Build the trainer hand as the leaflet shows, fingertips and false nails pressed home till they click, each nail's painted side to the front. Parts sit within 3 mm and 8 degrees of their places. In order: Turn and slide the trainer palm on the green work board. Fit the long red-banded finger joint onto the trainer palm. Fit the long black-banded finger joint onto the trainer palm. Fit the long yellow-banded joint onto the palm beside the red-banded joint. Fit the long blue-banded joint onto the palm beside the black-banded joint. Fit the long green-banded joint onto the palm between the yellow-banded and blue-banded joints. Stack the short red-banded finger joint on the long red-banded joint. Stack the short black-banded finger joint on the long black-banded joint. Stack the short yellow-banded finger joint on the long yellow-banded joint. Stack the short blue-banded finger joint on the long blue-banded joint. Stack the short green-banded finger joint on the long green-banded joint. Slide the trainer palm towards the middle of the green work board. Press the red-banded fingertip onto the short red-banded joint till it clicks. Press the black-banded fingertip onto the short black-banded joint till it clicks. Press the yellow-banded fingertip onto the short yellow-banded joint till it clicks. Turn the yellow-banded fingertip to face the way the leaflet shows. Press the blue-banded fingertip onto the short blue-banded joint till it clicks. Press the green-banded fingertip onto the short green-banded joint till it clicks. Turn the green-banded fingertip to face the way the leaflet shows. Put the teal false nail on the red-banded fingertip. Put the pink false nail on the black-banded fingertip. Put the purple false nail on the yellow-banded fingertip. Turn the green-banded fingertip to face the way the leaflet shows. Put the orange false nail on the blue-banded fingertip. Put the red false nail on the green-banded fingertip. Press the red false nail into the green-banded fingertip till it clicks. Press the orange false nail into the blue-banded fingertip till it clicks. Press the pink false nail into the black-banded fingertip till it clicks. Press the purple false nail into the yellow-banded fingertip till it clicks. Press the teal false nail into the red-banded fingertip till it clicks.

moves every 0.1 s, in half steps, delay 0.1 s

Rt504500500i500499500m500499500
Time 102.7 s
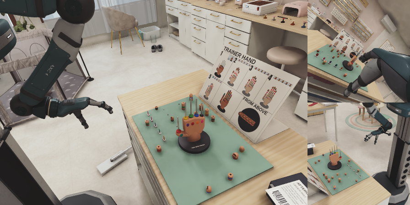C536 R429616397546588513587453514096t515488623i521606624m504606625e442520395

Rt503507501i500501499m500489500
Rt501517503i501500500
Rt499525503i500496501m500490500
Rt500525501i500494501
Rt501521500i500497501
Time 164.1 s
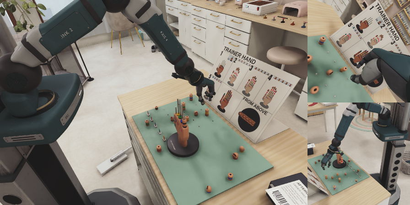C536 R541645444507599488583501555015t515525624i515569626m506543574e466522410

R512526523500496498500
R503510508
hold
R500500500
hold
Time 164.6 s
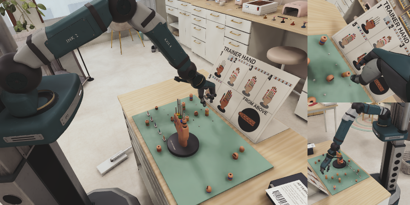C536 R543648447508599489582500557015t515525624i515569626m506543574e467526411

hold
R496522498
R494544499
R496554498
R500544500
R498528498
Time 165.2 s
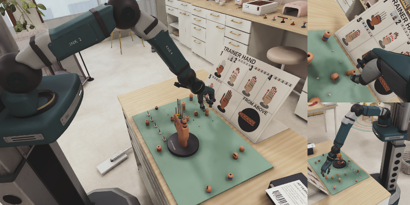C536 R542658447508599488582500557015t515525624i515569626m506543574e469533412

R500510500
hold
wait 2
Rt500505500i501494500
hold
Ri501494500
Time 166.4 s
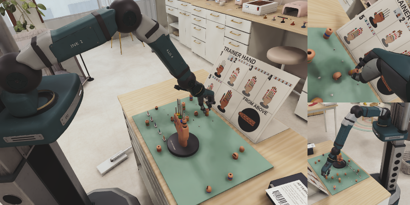C536 R542659447508599489582500557006t515531625i515560626m506543574e470534412

Rt501510497i502490496m500500497
Rt501511497
R498488498m500500497
R493468493m500500497
R482446481500502500500i501490497m500500497
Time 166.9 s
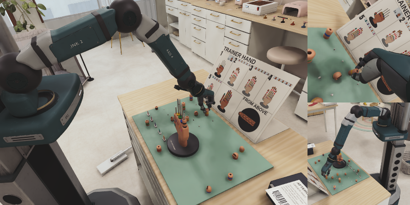C536 R542657446508599489582500557004t515532624i516559625m506543571e469532412

R465430465m500500497
R454420454500504500500
R449414448500506500500m500500497
R447414446500506502500
R447414444498506502500m500500497
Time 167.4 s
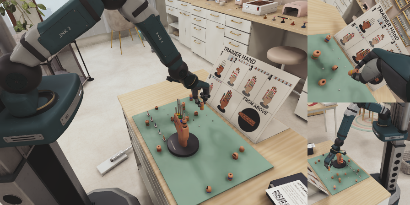C536 R531638436508599489584499554005t515532624i516559625m507544567e460509405

R447414444498506502500
R447414444500506502500
R447414444500508502500m500501498
R449414444500508502500
R449416446498508502500
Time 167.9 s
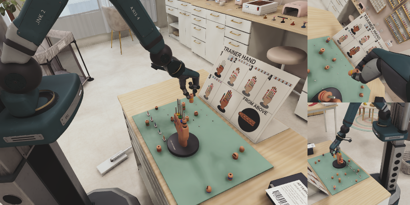C536 R517616423507599488587499548005t515532624i516559625m507544564e443488395

R449418446498506502500
R456430452498506500500
R467448463500506502500
R480476474500504502500
R491508485
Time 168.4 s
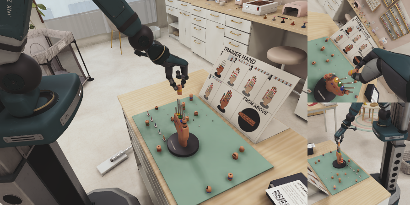C536 R506599412507599488590499543005t515532624i516559625m507545563e426477387

R497522492
R500516498
R500504498500500500500
hold
hold
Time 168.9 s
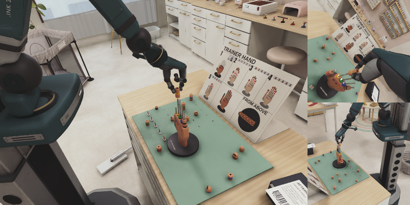C536 R505601410506599487590500543005t515532624i516559625m507545563e428478388

hold
R500508502
R498514502
R498518502
R500518500
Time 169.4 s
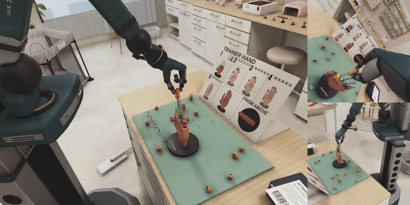C536 R505603410506599487590500543005t515532624i516559625m507545563e429478388

R500512500
hold
hold
R500522500
R500546500
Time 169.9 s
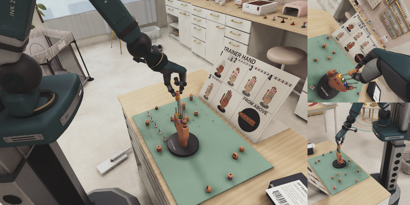C536 R505606410507599487590499543005t515532624i516559625m507545563e432480389

R502564500
R500566500
R500554500
R500536500
R500518500
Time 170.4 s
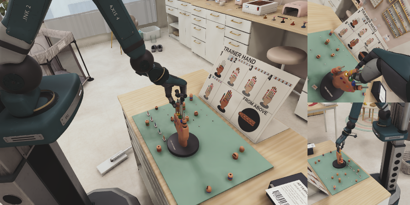C536 R505620410506599487590500543005t515532624i516559625m507545563e444488392

hold
hold
R502500500
hold
hold
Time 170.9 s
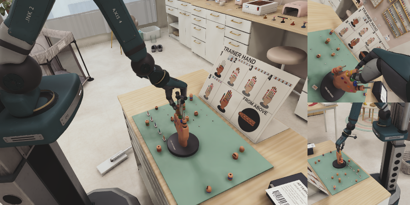C536 R506621410506599487590500543006t516531624i516558625m507545562e444488392

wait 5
Ri501492497
Rt500505499i501496499
Rt500499500i500501500
Rt500498500i500502500
Rt500496500i499504500
Rt500494500i499509500m500500502
Ri499508500m500499505
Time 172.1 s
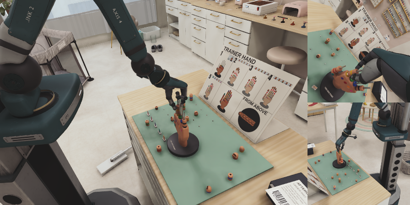C536 R506621410506599487590500543010t515527625i516561625m507545562e444488392

Rt500499500i500505500m499499511
Rm499500510
R496492502m500500509
R495476507m500501508
R492466525502496502500m500501508
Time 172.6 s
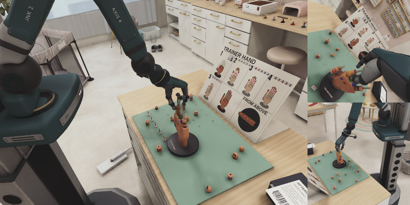C536 R506619411506599488590500543016t515525625i515568625m506544573e442486392

R491470553504492502500m500500503
R493486581506488501500m500500499
R495502601506486503500
R504518608506488503500
R516532607506490503500m500499498
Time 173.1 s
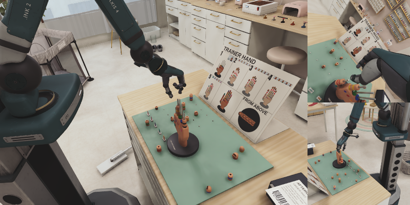C536 R504615429505600492586500551015t515525625i515568625m506544576e440487399

R527542604506490503500
R535550599504492504500
R541554595504494502500
R544556590506496501500
R546560586
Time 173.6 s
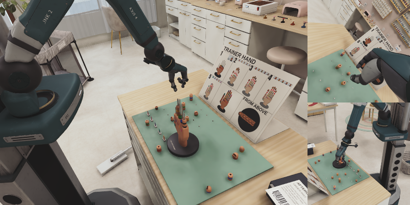C536 R512627454502600496582500557015t515525625i515568625m506543574e451502413

R548562584504498502500
R549562582504498500500
R549560582504498500500
R545554572504498500500
R535544559
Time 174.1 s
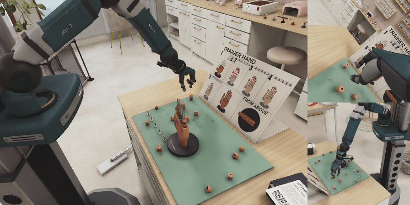C536 R525643475500600499581501559015t515525625i515568625m506543574e459524424

R523530538504500500500
hold
hold
hold
hold
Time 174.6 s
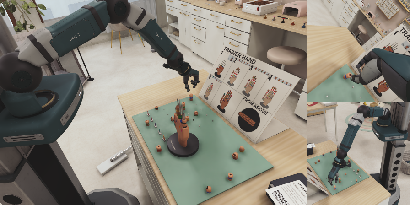C536 R529648482500600500581500559015t515525625i515568625m506543574e460530427

R500504500
R500522498
R498542496
R498552496
R500546498
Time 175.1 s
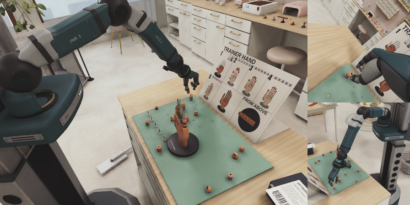C536 R528654481500600500581500559015t515525625i515568625m506543574e461535427

R500528500
R500510500
hold
hold
hold
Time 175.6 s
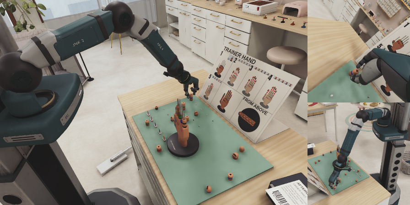C536 R528659481500600500581500559015t515525625i515568625m506543574e462539428

Rt500506500i500495500
hold
Ri500495500
Rt499505500i500495500
Rt499505500i500495500
Ri501495500
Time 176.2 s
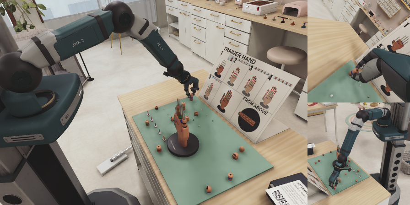C536 R528659481500600500581500559005t515532625i515561626m506543574e462538428

Rt501503499i501497499
Rt501507497i501493497m500500498
Rt501511496i501490496m500500497
Rm500500497
R500490496500500500500m500500497
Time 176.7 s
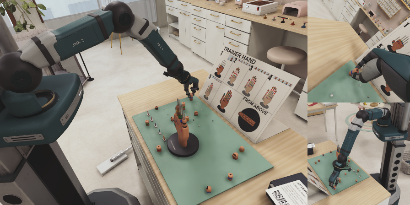C536 R528659481500600500581500559003t515533624i516560625m506543572e462538428

R497472490t501510497m500500497
R494454472500504500500m500500497
R487444445500506500500
R481438425500508500500m500500497
R479436420500510502500
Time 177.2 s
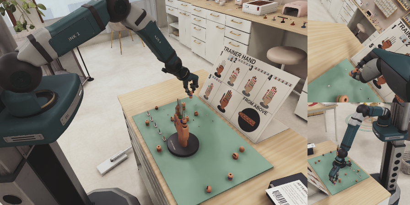C536 R526647471501600501583499556003t515533624i516560625m506544568e460524423

R480436415498512502500
R480436415498512502500i502490497m500500497
R480434413498512500500
R480434413498512500500
R480434413498512500500i501490497m500501498
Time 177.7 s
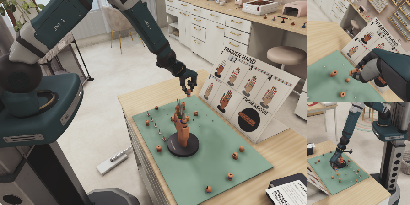C536 R521630450501600501588499547003t515533624i516560625m507544564e454504410

R480436413498514502500
R480436413500514502500
R480434411500516502500
R480434411498516502500
R482434411498516500500
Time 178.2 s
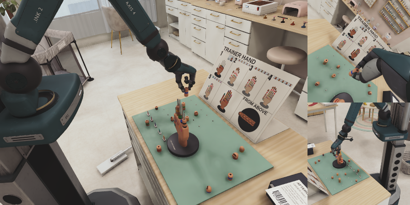C536 R515613428500600501594500534004t515533624i516560625m507545563e443488397

R482434413498516500500
R480434413498516500500
R480438415498518502500
R483442419500518502500
R488460431498514502500
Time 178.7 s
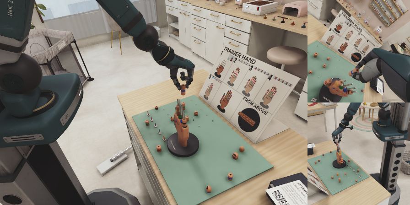C536 R510597407500600501598499520004t515533624i516560625m507545563e427477386

R491484445498510500500
R495512464498508500500
R498532482
R499534492
R500520496
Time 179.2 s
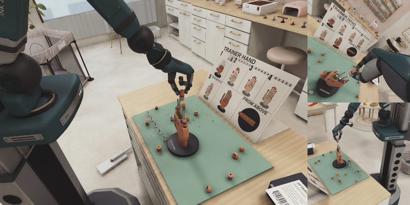C536 R508600400500600500599500515004t515533624i516560625m507545563e427477384

hold
hold
hold
hold
R500506500500500500500
R498514500
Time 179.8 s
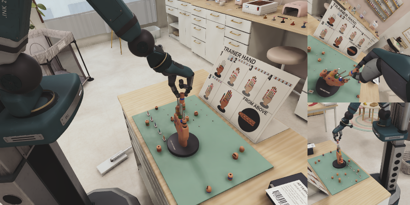C536 R508601399500600500599500515004t515533624i516560625m507545563e428478384

R498518500
R500516500
R500510500
R500504500
hold
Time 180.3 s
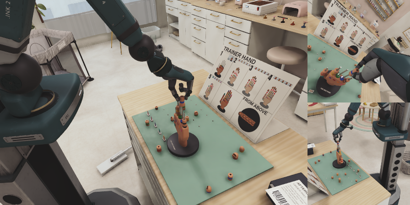C536 R508604399500600500599500515004t515533624i516560625m507545563e431479384

hold
R498516500
R498534498
R500548498
R500552500
R500552500
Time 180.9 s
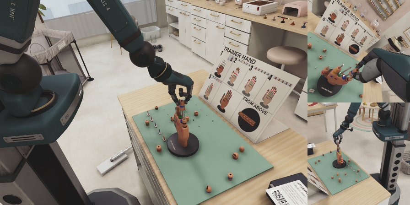C536 R508612399500600500599500515004t515533624i516560625m507545563e438483385

R500548500
R500538500
R500524500
R500512500
hold
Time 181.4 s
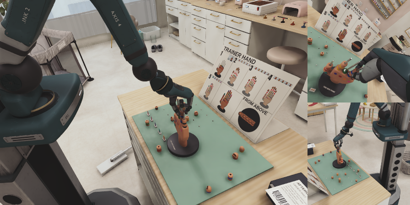C536 R508621399500600500599500515004t515533624i516560625m507545562e446488386

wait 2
Rt501505499i501495499
Rt500499500i500499500
Rt500498500i500502500
Rt500496500i500504500
Rt500494500i500507500m500500502
Rt500494500i500507500m500499508
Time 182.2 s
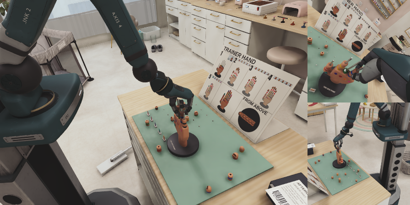C536 R508621399500600500599500515009t515530624i516563625m507545562e446488386

Rt500496500m500499507
Ri500502500m500498509
Rm499501510
Rm499500508
R500488500m499502505
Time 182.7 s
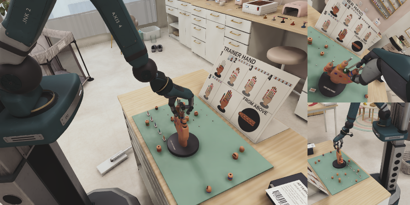C536 R508622399500600500599500515016t515525624i516569626m506543575e446488386

R500466500m500500499
R500440504i499499500
R501418510500496500500
R502418524498492500500m500500498
R505438538498488500500
